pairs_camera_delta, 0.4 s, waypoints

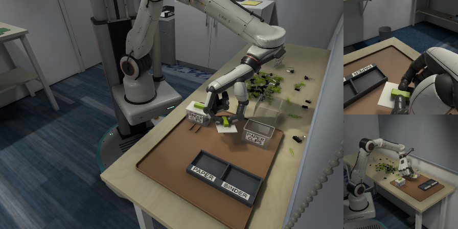R 168 31 656, 1 99 11, -100 0 5, 0, tips 25 51 154, 27 81 156, 9 64 89, -14 61 79, -31 60 72. Camera 507, -3 -78 -62

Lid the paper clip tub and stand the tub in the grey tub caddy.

position x=+21 y=-29 z=+1 rotation rx=-0.8 ry=-20.6 rz=-16.9 thumb thumb_x=+2 thumb_y=+15 thumb_z=-7 index index_x=+2 index_y=-15 index_z=-8 middle middle_x=+0 middle_y=+0 middle_z=+0 ring ring_x=-1 ring_y=+0 ring_z=+0 little little_x=+1 little_y=+0 little_z=+0
